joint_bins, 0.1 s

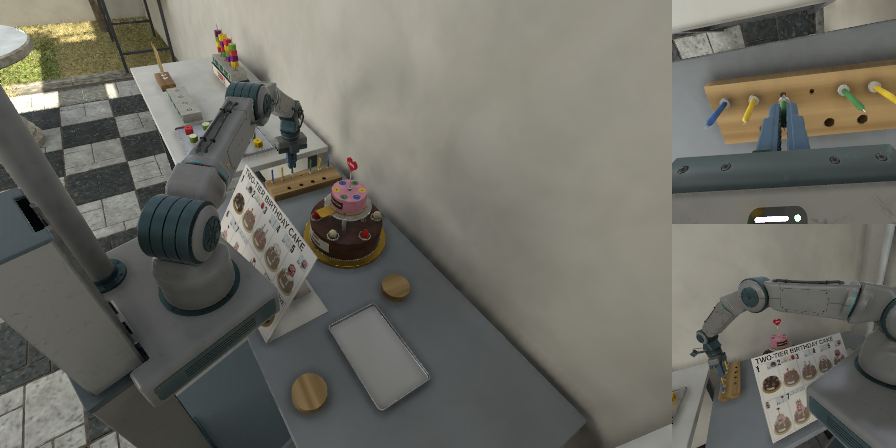R joints -34 75 -3 49 4 56 -39, 640 373 93, 0 0 -100, 94 -34 0, 6. Torso joints 608. Base. Camera -86 -489 882, 54 46 -70, 69 -72 6

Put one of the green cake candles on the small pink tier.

131 116 128 143 127 125 125 14 128 128 128 128
